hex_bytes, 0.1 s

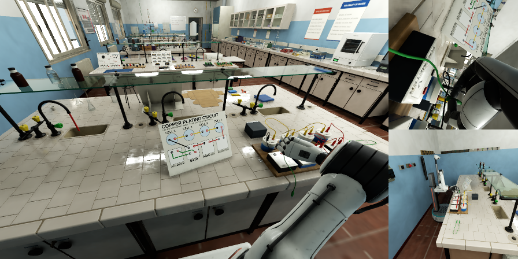R 533 565 640, 15 30 94, -98 -8 18, 0, tips 25 52 155, 26 78 157, 9 64 90, -14 61 80, -31 59 72. Base. Camera 1599, 0 58 81, 100 0 0

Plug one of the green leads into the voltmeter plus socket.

7FE80E80A800800800FFF800800800800800800800800800800800800800800800800800800
